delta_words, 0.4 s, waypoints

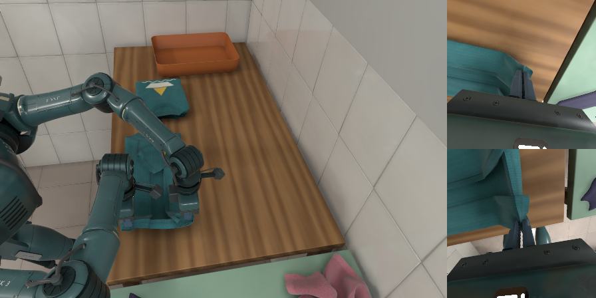R -201 786 508, -1 100 0, 18 0 -98, 6. L -48 785 535, -1 100 0, 19 0 -98, 2. Base. Camera 869, 5 70 71, 100 -6 0

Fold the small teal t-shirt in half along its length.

R left 4 up 26 away 16 tipright 1 open 1 L left 2 up 25 away 17 close 2 B500500500
